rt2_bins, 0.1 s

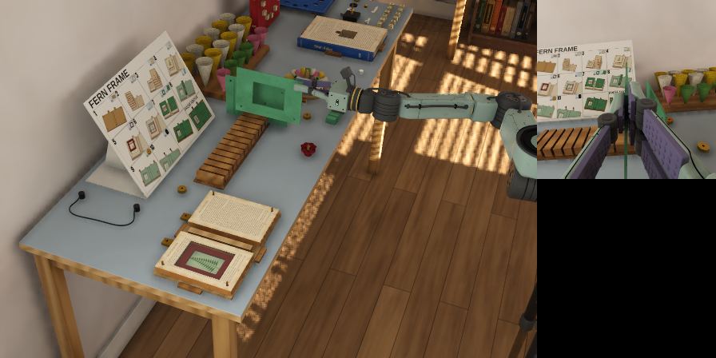R 869 -164 197, 100 1 0, 1 -100 -9, 2. Base. Camera 330 1406 1220, 29 -72 -63, -92 -38 1

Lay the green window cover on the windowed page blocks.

0 125 148 127 142 129 128 255 128 128 128
